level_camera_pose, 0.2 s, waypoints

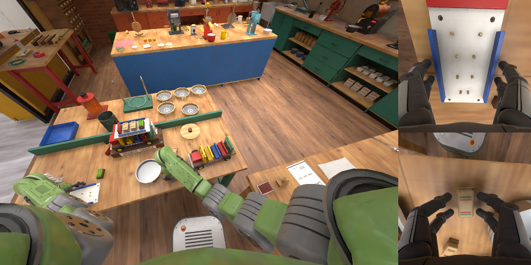R -160 819 288, 0 100 0, -93 0 -36, 46, tips 19 -31 147, 18 31 147, -18 31 147, -18 -31 147. L -688 823 157, 1 100 0, -29 0 96, 126, tips 19 72 146, 18 -71 147, -18 -71 147, -18 72 147. Base. Camera 846, 0 80 60, 100 0 0
R460705322500600500407500464046t500500500i500500500m500500500r500500500 L328706289501600500471500596126t500500500i500500500m500500500r500500500 B500500500

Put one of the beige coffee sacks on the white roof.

R460705322500600500407500464044t500503500i500497500m500497500r500503500 L328706289501600500471500596124t500497500i500502500m500502500r500497500
